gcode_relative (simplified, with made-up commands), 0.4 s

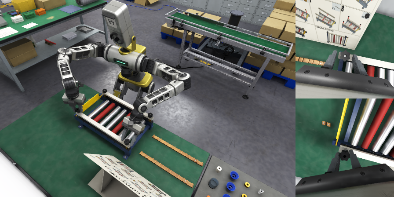R 525 -53 150, 0 -1 -100, -38 92 -1, 29. L 569 315 143, 56 -7 -83, -13 -99 0, 48. Base. Camera 1011 601 997, -65 -27 -71, -43 90 5

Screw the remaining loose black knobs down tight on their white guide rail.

T1 G91 G1 X0.0 Y0.0 Z0.0 A0.0 B0.0 C0.0 S0.0
T2 G91 G1 X2.1 Y-0.5 Z0.9 A0.6 B7.3 C30.7 S47.6
